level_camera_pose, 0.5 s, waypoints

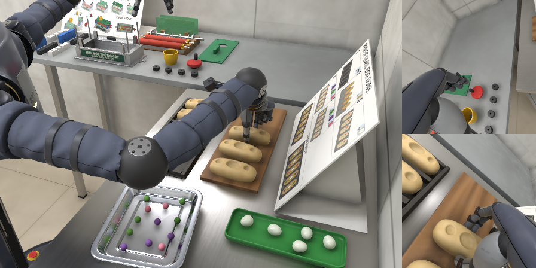R 129 566 845, 0 100 0, 35 0 94, 48, tips 15 16 124, 24 79 125, 7 79 125, -10 40 66, -22 39 59. L -160 350 1229, 0 100 0, -96 0 -30, 96, tips 15 12 123, 21 -106 124, 4 -106 125, -13 -107 122, -28 -104 102. Camera 605, 0 56 83, 100 1 0
R532642461500600500535500594048t500500500i500500500m500500500r500500500l500500500 L460588557500600500404500470096t500500500i500500500m500500500r500500500l500500500

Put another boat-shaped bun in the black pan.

R532641461500600500535500594029t501505500i500496500m499496500r500500497l501500497
